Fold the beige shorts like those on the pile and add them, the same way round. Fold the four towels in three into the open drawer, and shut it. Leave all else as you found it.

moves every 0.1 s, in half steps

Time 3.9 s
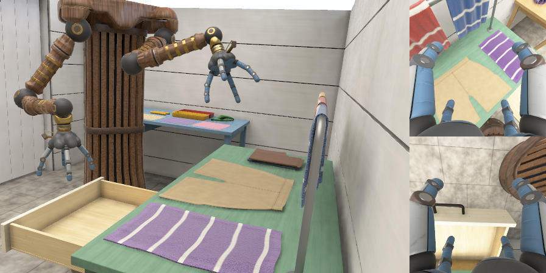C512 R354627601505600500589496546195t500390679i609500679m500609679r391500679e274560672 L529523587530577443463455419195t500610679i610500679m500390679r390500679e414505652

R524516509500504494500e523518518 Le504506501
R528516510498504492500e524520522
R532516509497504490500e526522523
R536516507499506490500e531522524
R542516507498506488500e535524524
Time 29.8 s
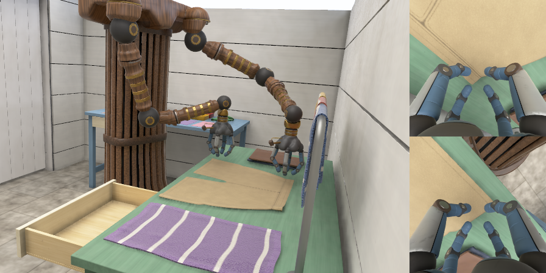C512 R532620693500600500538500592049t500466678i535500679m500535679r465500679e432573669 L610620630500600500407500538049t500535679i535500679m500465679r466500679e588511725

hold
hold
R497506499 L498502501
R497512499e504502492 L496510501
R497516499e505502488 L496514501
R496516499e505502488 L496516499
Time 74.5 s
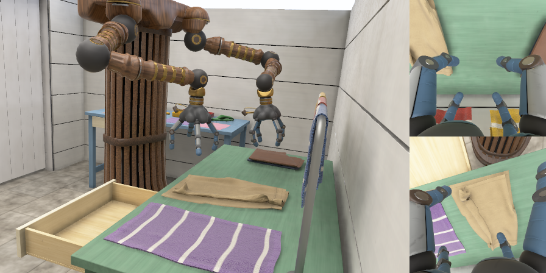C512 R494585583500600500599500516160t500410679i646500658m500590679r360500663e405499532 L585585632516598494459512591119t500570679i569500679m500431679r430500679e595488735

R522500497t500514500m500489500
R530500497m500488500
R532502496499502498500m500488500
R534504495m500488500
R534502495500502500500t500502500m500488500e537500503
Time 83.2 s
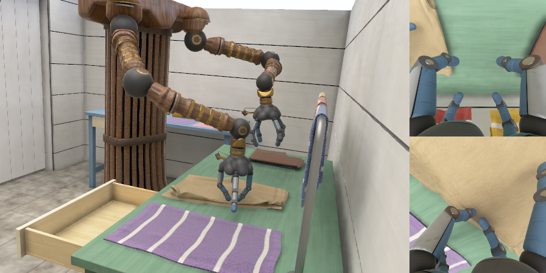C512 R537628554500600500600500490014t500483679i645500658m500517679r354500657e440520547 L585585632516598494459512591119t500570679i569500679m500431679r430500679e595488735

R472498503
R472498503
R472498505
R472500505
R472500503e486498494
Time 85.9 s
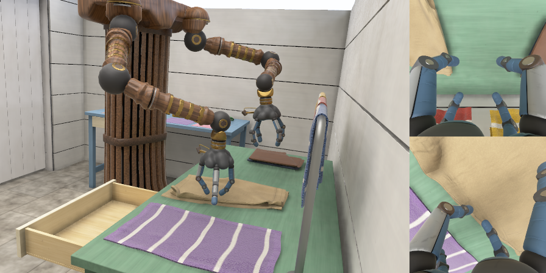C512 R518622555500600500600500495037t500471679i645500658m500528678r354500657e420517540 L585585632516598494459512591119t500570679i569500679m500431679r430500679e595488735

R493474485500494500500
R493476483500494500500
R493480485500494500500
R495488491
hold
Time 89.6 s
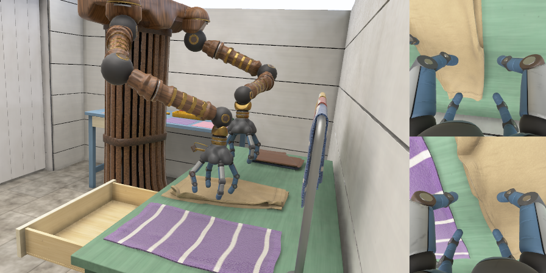C512 R517618548496599491597507524124t500428679i572500679m500572679r428500679e424508537 L548601606503599488459512591124t500572679i572500679m500428679r428500679e588507706

R499500498496492501500 L472524478497500505500e486520475
R499500498496492501500 L474524479497500505500e484524478
R498498501496492501500 L475526481497502503500e485522480
R498498501496492501500 L477526482497502503500
R500500500498492501500 L479524481497500503500
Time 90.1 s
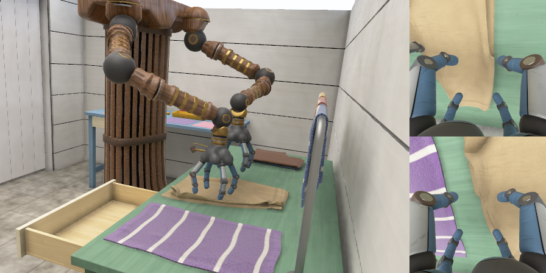C512 R516618547495599487595509531124t500428679i572500679m500572679r428500679e426507537 L541609599499599486460512591124t500572679i572500679m500428679r428500679e584513701

R500500500499494503500 L482524483497500503500
R498500501497494503500 L482524485497500503500
R498500501496494501500 L486524488497500505500
R500500500498494501500 L486522490
R500498500498496501500 L488520489499502503500
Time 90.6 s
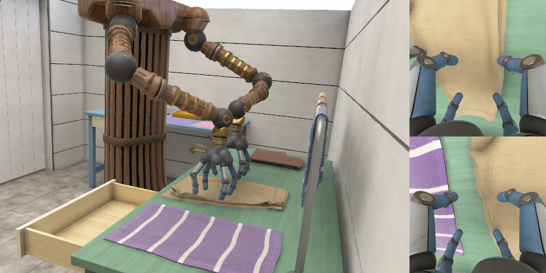C512 R517619546494599485592511537125t500428679i572500679m500572679r428500679e427506537 L537616595496599485459512590124t500572679i572500679m500428679r428500679e580518697

R499498503498496501500 L489518491
R499498503498496501500 L494514494498500501500e493506492
L495508497e498500494
L498500501498500501500
hold
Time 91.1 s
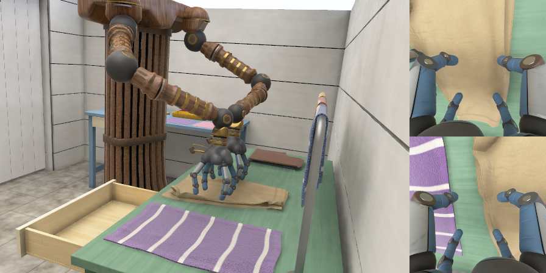C512 R517619546494598484591512539125t500428679i572500679m500572679r428500679e428506537 L535619593494599484460512591124t500572679i572500679m500428679r428500679e579520696

hold
hold
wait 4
R501504504 L499504503
R501510504 L499510503
R499514504 L501514502
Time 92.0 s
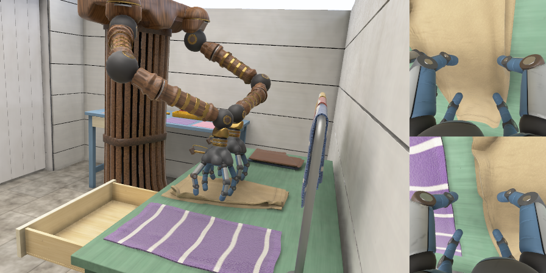C512 R517620546494599484591512539125t500428679i572500679m500572679r428500679e428507537 L535620593494599484460512591124t500572679i572500679m500428679r428500679e578520696

R499514503 L501516502
R499516504e514506506 L499518503
R501518504 L498518501
R501516504 L499516503
R501516504 L499516503
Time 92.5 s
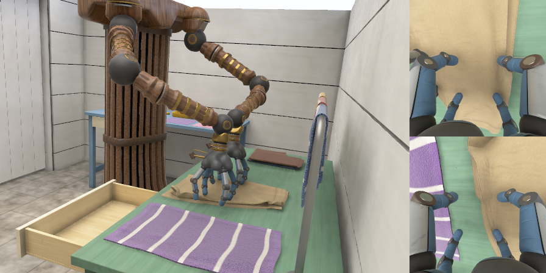C512 R517625547494598484591512539125t500428679i572500679m500572679r428500679e430509538 L535625592494599484460512591124t500572679i572500679m500428679r428500679e577523695

R501512504 L499514503
R499510504 L499510503
L499506503
R499502503
Ri501500500
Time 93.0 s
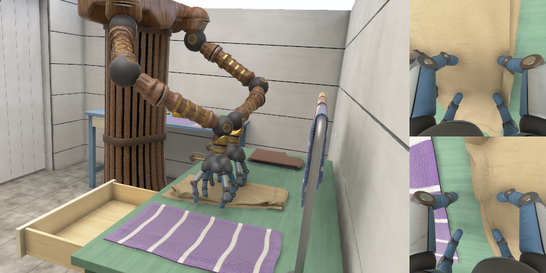C512 R517627547494599484591512539124t500428679i571500679m500572679r428500679e430510539 L535628592494599484460512591124t500572679i572500679m500428679r427500679e576524695

Ri502501500
Ri500501500m501500500r501500500 Li499500500m500501500r501501501
R499500504t500502500i497501500m500497500r503500500 L501500502t500497500i497500500m500503500r504500500
Rt500506500i491500500m500492500r508500500 L501500504t500493500i491500500m500509500r510500500
R500502506t500501500i499501500m500499500r501500500 Lt500486499i481500498m500519498r520500498
Rt500507499i489501499m501489499r510500499 L500502506t500478496i470500494m500530494r530500494
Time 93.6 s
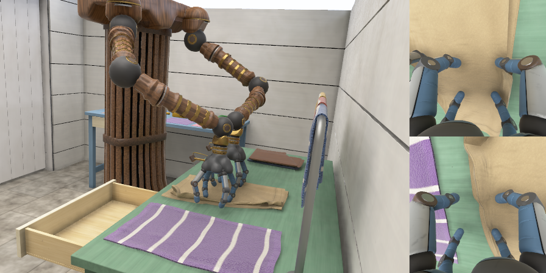C512 R517628548494599484591512539117t500431679i567499678m499568679r433500679e430511539 L535628593494599484460512591103t500563678i560500678m500440678r440500678e576524695

R499500504t500503500i499501500m501498500r501500500 Lt500480496i474500494m500526494r527500494
R499500504t500505500i494501500m501494500r507500500 L501500504t500487498i485500497m500515497r515500497
R499500504t500510499i487501499m501487498r513500498 L501498504t500497501i498500501m500502501r502500501
R500500506t500501500i500501501m501500500r501500500 L502498506t500503502i506500503m500494503r494500503
R502500506t500501500i499501500m501499500r501500500 L500498506t500511503i516500504m500484504r484500504
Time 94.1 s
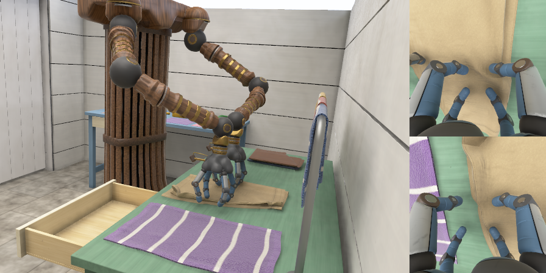C512 R518628548494599484591512539100t500439678i558500678m500559678r442500678e431511539 L535628594494599484460513591073t500549677i544500676m500456676r456500676e576524697

Rt500500501i504500501m500503501 L500498506i515500504m500485504r485500504
R500500506m500501501
R500500506t500501500 L501500504t500502501i504500501m500496501r496500501
R500500506t500501500i500501501m500500501r501500501 L502500506t500503501i502500500m500498500r496501501
Rt500505499i494501499m501494499r507500499 Lt500502501i499500500m500501500r498501501
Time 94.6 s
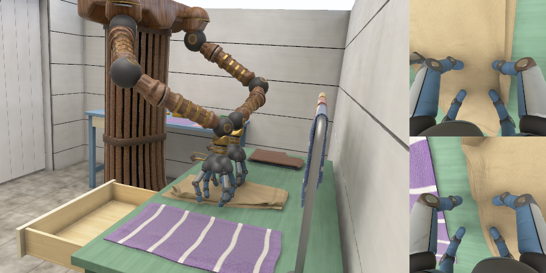C512 R518628549494599484591512539099t500440679i558499678m499559679r441500679e431511540 L536628594494599484460512591094t500557679i557500679m500443679r445500679e576524697

R502500506t500503500i498501500m501498500r502500500 L500500506t500500501
R502502506t500505499i494501499m501493499r507500499 Li499500500m500501500r500501500
R502500506t500511498i485501497m501484497r515500497 L502502506t500498500i498500500m500502500r502500500
Rt500501500i499501500m501499500r501500500 L502502506t500492498i488500498m500512498r512500498
R499500504t500507499i491501499m501491499r509500499 L502502506t500485496i478500494m500522494r521500494
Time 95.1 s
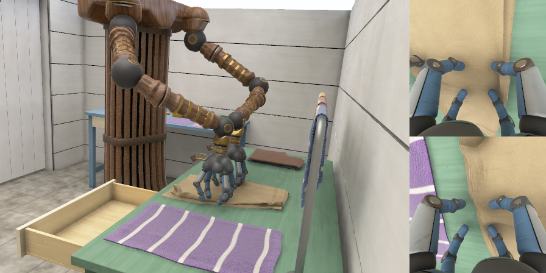C512 R518628550494599484591512539081t500448678i549500677m500549677r451500677e432512540 L536628595494599484460512591083t500552678i550500678m500450678r450499678e577525698

R499500504t500497501i504500502m500503502r497500502 L502500506t500481494i473500491m500528491r527501491e502496499
R502498506t500504500i495500500m500494500r506500500 L500500506t500482494i476500491m500524491r525501491e501496497
R502498506t500500501i502500502m500502501r498500501 Lt500491498i490500498m500510498r511500498
R500500506t500501500i499500501m500499500r502500500 L501500504t500498501i500500502m500500502r501500502
Rt500506499i492500498m501491498r509500498 L502498506t500505504i510500506m500490506r490500506
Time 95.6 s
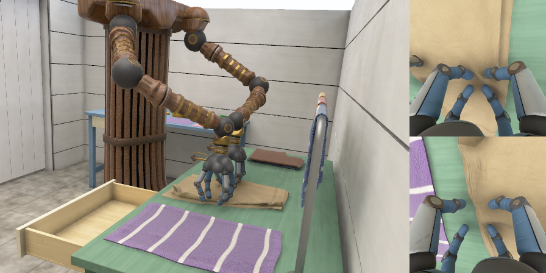C512 R519628551494599484591512539077t500450678i547499678m499547678r453500678e432512540 L536628596494599484460513591041t500534674i527500671m500473672r474500671e577524699

R500500506t500502501i500501501m501500501r501500501 Lt500511505i517500507m500483507r482500507
Rt500503501i500501501m501499501r500500501 L499500504t500507504i513500506m500486506r485500506
R501500504t500502501i501501502m500501502r498500502 L499500504t500505502i509500503m500490503r489500503
R501500504t500505498i494501499m500494499r507500498 L500500506t500502501i502500501m500498501r497500501
R502500506t500503500i499501501m500499501r502500500 L502500506t500500501i498500500m500503500r502500500
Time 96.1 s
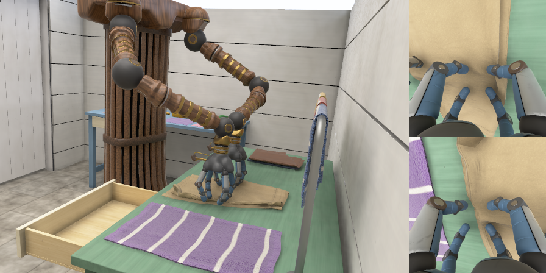C512 R519628552494599484591512539065t500457678i542499678m499542678r458500678e432512540 L536628597494599484460513591065t500542678i543500679m500457679r458500678e577524699

R500500506t500504499i495501499m500495499r506500498 L502500506t500496499i492500498m500509498r508500498
R500500506t500509498i488500496m501487496r512500496 Lt500489496i483500493m500518493r517500494
Rt500503501i499501501m501499501r501500501 L500500506t500483493i474500489m500526489r525500489
R501500504t500505499i493500498m501493498r507500498 L499500504t500487495i481500492m500518492r518500492
Rt500511496i485500494m500485494r515500494 Lt500495499i493500498m500506498r507500498
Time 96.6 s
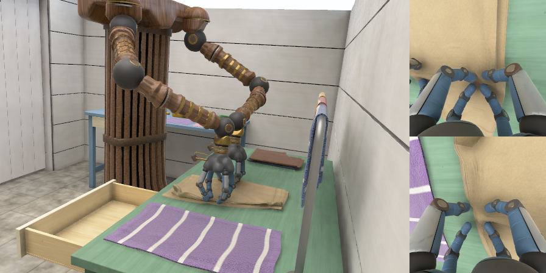C512 R519629552494598484591512539051t500463678i534500677m500534677r465500677e433512541 L537629598494599484460512591024t500526672i518500669m500482669r482500669e578524700

Rt500498501i505500502m500505502r496500502 Lt500513506i520500509m500479509r480500509
Rm500509504
Ri513500505m500516506 Lm500482507
Rm500507502 Lt500505502
Ri504500501m500506501 Lt500504502r496501502
R499500503i504501501m500505501 Lr496501501
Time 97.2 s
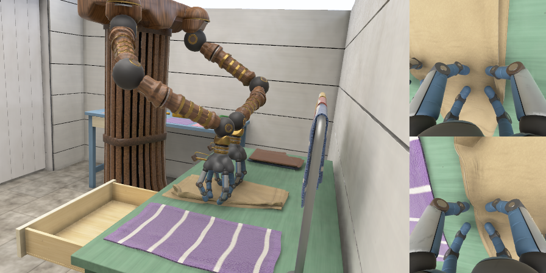C512 R519629552494598484591512539058t500460679i538500678m500538678r461500679e433512541 L537629597494599484460513591057t500538678i539500679m500461679r462500678e578524700

Ri504501502 Lt500504501
Rm500504502 Lt500504501r497500501
Ri504500502 Lt500505501r497500501
hold
Ri505500502 Lr497500501
hold
R499500503t500498500i507500501m500506501r498500500 Lt500506501i503500500m500497500r494500501
R499488503t500493500i513499501m500512501r492500500 L501490502t500513501i509500500m500491500r487500501
R498478501t500487500i521499501m500520501r487500500 L498478501t500520501i514500500m500486500r480500501
